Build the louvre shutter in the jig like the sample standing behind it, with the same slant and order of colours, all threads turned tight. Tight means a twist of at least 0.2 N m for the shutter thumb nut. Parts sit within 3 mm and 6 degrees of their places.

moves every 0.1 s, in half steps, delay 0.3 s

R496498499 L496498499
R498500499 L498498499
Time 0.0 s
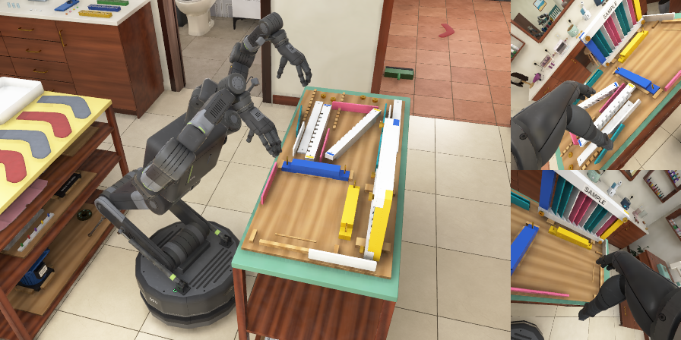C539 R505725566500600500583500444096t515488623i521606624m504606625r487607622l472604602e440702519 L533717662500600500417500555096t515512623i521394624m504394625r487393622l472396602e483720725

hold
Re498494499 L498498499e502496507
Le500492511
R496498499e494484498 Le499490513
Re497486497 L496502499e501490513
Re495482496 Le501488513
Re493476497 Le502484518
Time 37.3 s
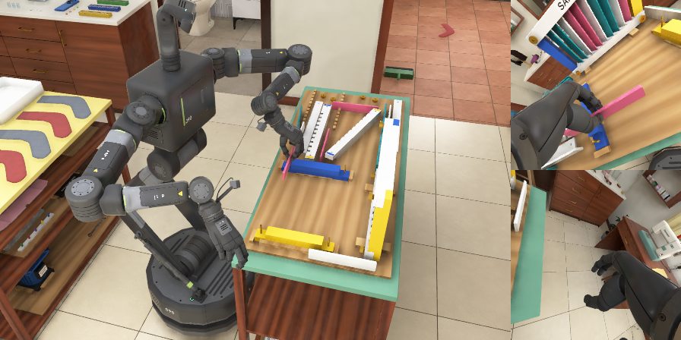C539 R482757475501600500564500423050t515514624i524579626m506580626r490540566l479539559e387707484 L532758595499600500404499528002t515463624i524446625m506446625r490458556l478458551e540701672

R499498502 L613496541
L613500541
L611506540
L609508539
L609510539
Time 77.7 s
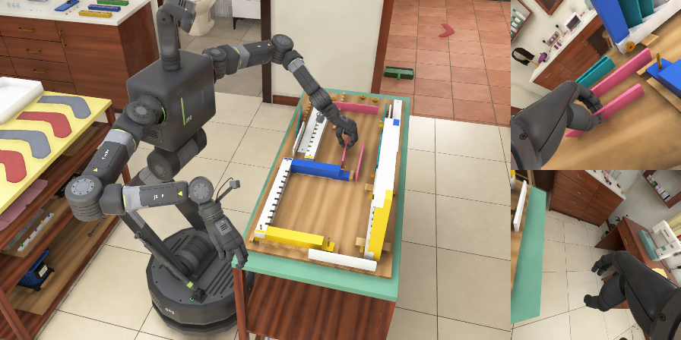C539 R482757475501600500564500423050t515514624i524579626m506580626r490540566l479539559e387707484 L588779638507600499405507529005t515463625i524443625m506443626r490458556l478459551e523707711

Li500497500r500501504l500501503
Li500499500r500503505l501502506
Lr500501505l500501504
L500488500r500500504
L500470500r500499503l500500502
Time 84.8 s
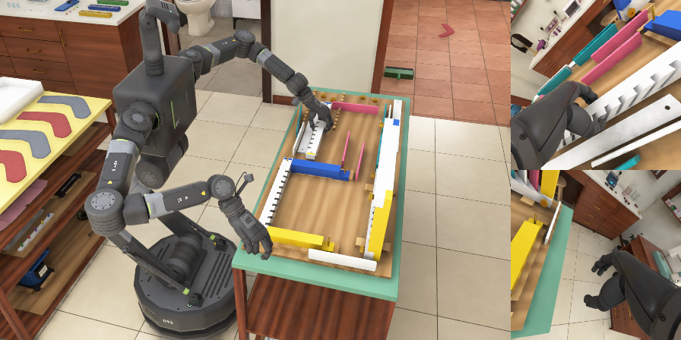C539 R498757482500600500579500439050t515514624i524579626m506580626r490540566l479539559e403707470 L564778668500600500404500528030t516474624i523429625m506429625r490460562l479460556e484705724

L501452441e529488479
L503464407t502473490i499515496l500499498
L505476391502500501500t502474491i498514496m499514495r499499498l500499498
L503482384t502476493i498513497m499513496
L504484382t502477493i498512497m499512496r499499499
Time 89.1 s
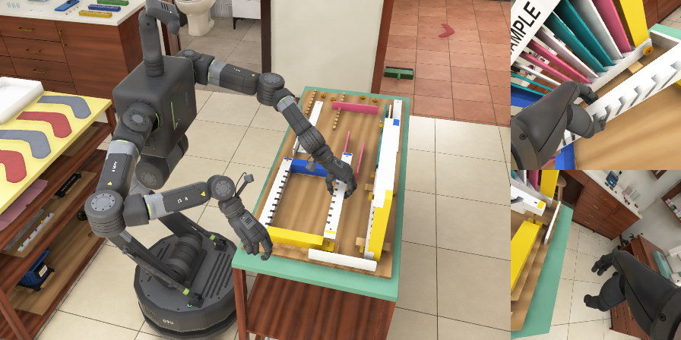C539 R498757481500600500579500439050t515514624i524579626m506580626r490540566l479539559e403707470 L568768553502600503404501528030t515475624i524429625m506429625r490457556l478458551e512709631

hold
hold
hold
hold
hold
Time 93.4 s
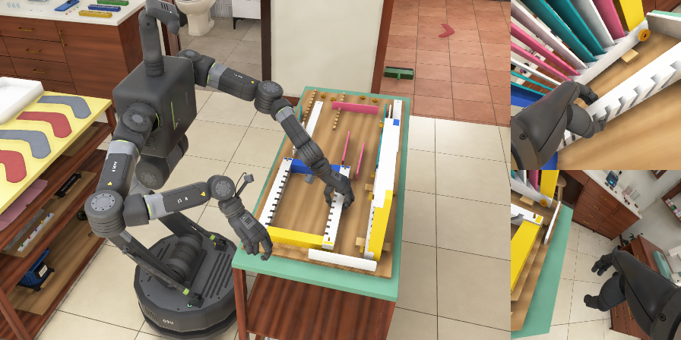C539 R498757481500600500579500439050t515514624i524579626m506580626r490540566l479539559e403707470 L568782553501600500404501528030t515475624i523430625m505430625r490457556l478458551e510717630

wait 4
L499498502t501482495i499509498m500509497
Lt501500500i500501500m500501500
Lt500501500i500499500m500499500
Lt500501500i500498500m500498500
Lt500501500i500498500m500498500
Lt500502500i500497500m500497500
Lt500508500i500493500m500493500r500502503l500501503
Lt500506500i500495500m500496500r500501503
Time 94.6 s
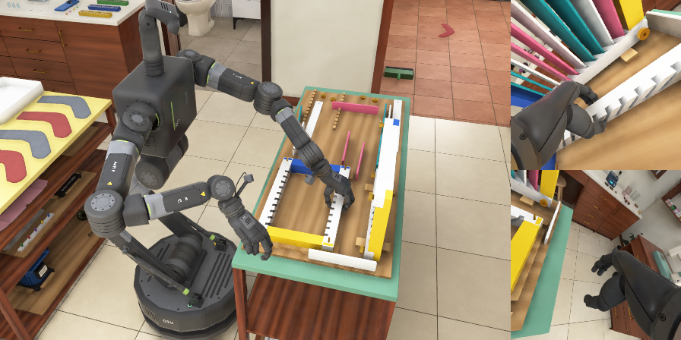C539 R498757481500600500579500439050t515514624i524579626m506580626r490540566l479539559e403707470 L568782552501600500404501528035t515478625i523428625m505428625r490457556l478458551e509718630

Li500498500m501498500r500502506l501502506
Lr500500504
L499488504r500501503l500500503
L499470504r500500502l500500502
L499454504t500499500r500500502l500500502e511470506
L499444504r500500502
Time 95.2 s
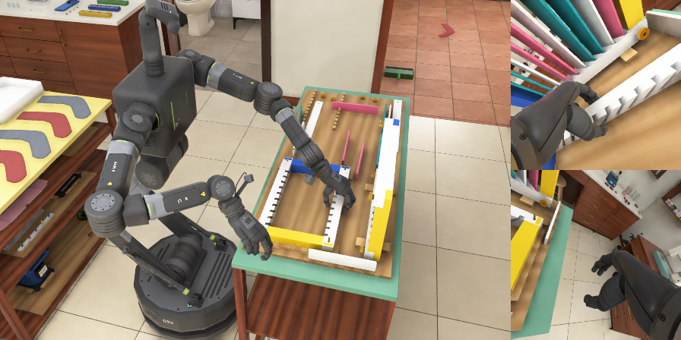C539 R498757481500600500579500439050t515514624i524579626m506580626r490540566l479539559e403707470 L568782552501600500404501528046t515484625i523423625m506423625r490459562l479461556e509718630

L499442513r500500502
L500440528500502500500
L502450556r500501501
L505468588r500501501
L506484609500502500500e519490608
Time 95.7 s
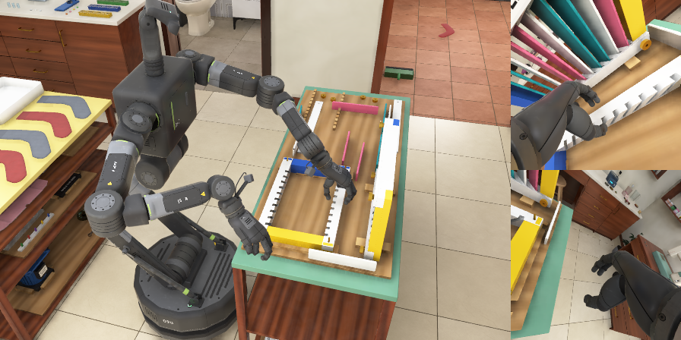C539 R498757481500600500579500439050t515514624i524579626m506580626r490540566l479539559e403707470 L568772553501600500404501528045t515484625i523423625m506423625r490459565l478461559e512712632

L507488618e512488614
L507488616499502502500e505486611
L507490616499502502500
L506490614
L506490614500502500500
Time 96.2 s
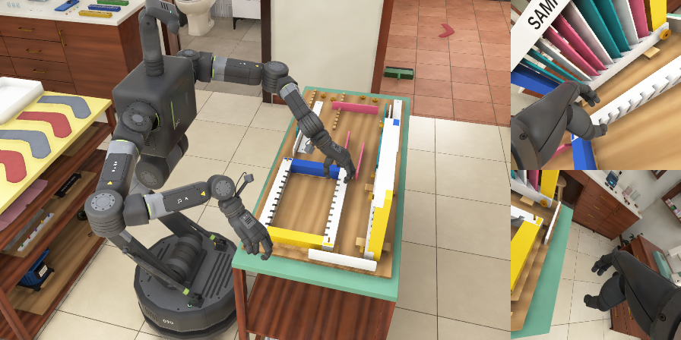C539 R498757481500600500579500439050t515514624i524579626m506580626r490540566l479539559e403706470 L569765574502600500404502530045t515484625i523423625m506423625r490460566l478461559e516708655

L505494615501502503500
L507494616501502503500e471490594
L507496616500502500500e469486589
L508496614500502500500
L506498614
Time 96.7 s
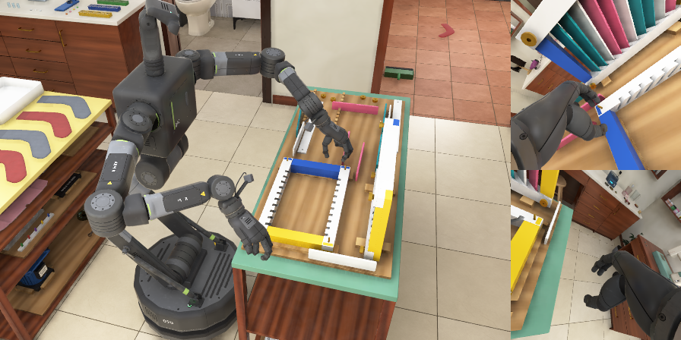C539 R498757481500600500579500439050t515514624i524579626m506580626r490540566l479539559e403707470 L571763602501600500405501531045t515484625i523423625m506423625r490460566l478461559e514706681

L506498614500502500500
L505500615500504500500
L506502614
L508500614e455490558
L506502614e457488550
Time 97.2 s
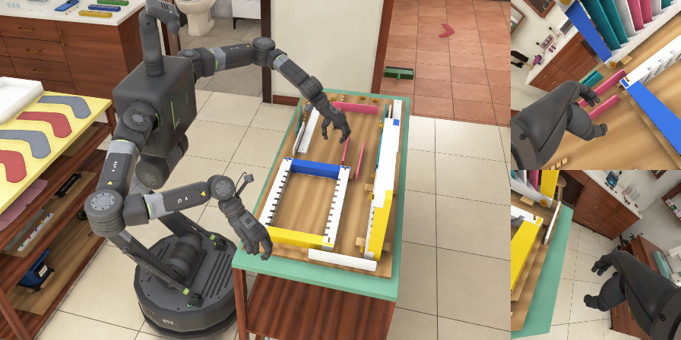C539 R498757481500600500579500439050t515514624i524579626m506580626r490540566l479539559e403707470 L573763630501600500405501533045t515484625i523423625m506423625r490460566l478461559e504704702

L506504614500502500500
L507506612
L508506614500502500500
L508506614500502500500
L507506612
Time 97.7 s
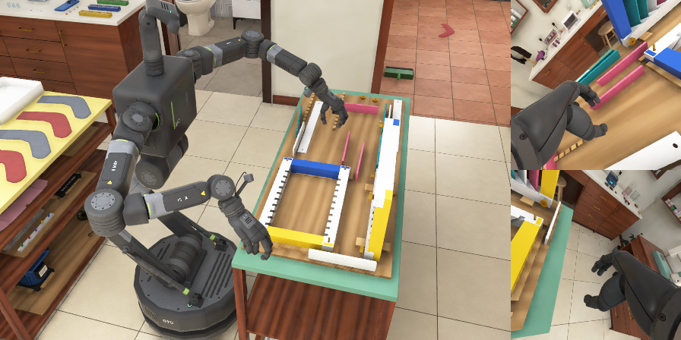C539 R498757482500600500579500439050t515514624i524579626m506580626r490540566l479539559e403707470 L575764658501600500406500534045t515484625i523423625m506423625r490460566l478461559e493703717

L506506603500502500500
L506504586
L504502563
L500502539
L500498517
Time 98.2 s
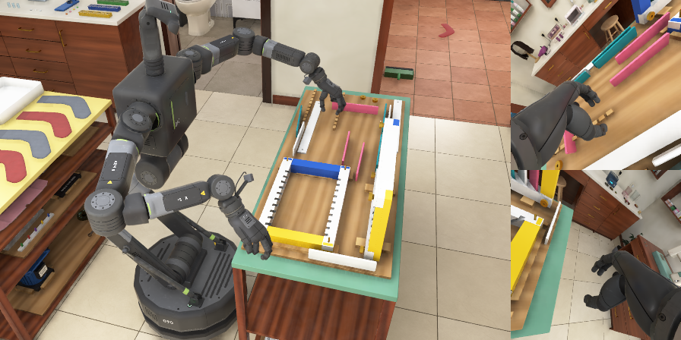C539 R498757482500600500579500439050t515514624i524579626m506580626r490540566l479539559e403707470 L577766686500600500407500536045t515484625i523423625m506423625r490460566l478461559e484703724

hold
hold
hold
hold
hold
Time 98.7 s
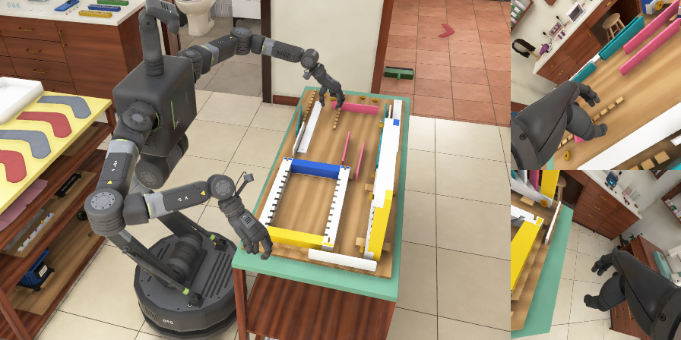C539 R498757482500600500579500439050t515514624i524579626m506580626r490540566l479539559e403707470 L578766695500600500407500536045t515484625i523423625m506423625r490460566l478461559e482703726

L499500497
L500500496
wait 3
B500498502
B499488510
B497474522
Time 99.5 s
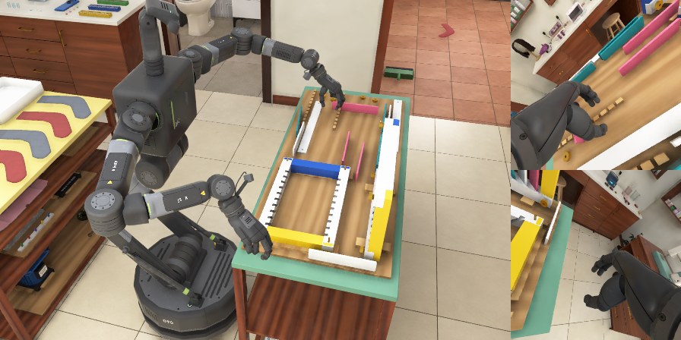C539 R498757482500600500579500439050t515514624i524579626m506580626r490540566l479539559e403707470 L578766695500600500407500536045t515484625i523423625m506423625r490460566l478461559e482703725

B495459535
B494449543
B494445546
B495448543
B496454539
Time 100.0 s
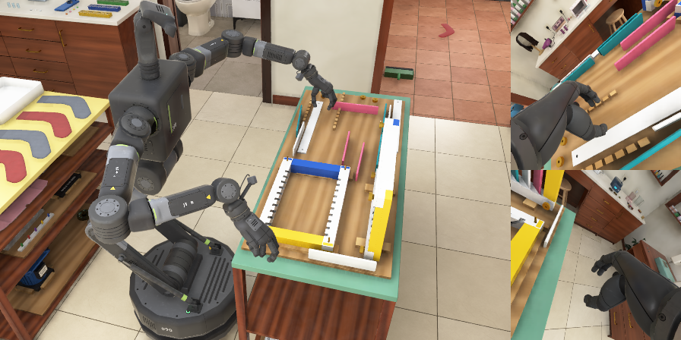C539 R503757477500600500583500445050t515514624i524579626m506580626r490540566l479539559e407707460 L566767696500600500404500529045t515484625i523423625m506423625r490460566l478461559e472703720

B497467529
B498482516
hold
hold
hold
